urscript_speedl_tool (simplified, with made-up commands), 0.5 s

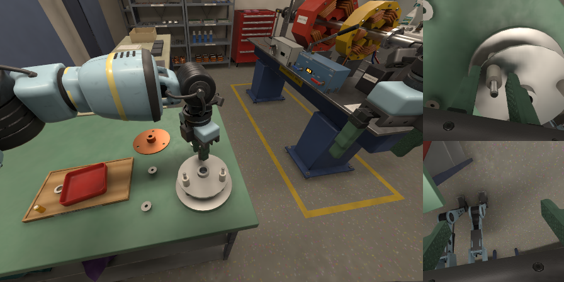R 292 217 196, 0 100 -1, 100 0 3, 110. L -32 353 310, 1 100 0, 62 -1 -78, 32. Base. Camera 449, 0 70 71, 100 0 0

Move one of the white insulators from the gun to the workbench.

right: speedl(in_tool([0.000, 0.000, 0.000, 0.00, 0.00, 0.00]), a=5)
right: rq_move(0)
left: speedl(in_tool([0.000, 0.000, -0.019, 0.00, 0.00, 0.00]), a=5)
left: rq_move(255)
set_base([0.000, 0.000, 0.000])
